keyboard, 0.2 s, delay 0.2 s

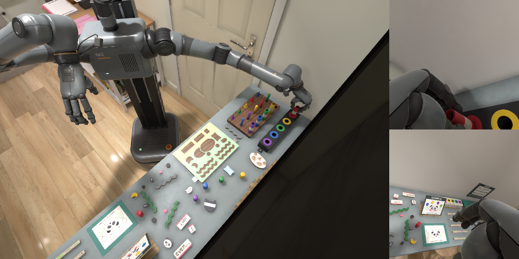R -344 505 410, 0 100 0, 8 0 -100, 96, tips 17 -13 122, 29 106 123, 6 107 125, -18 107 121. L 516 869 658, -1 100 0, -93 -1 37, 15, tips 16 -29 123, 25 -61 125, 6 -61 124, -13 -41 62. Base. Camera 967, -2 85 53, 100 3 0

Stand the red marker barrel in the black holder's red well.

L> f1 z4 thumb 0 1 0 index 0 -2 0 middle 0 -3 0
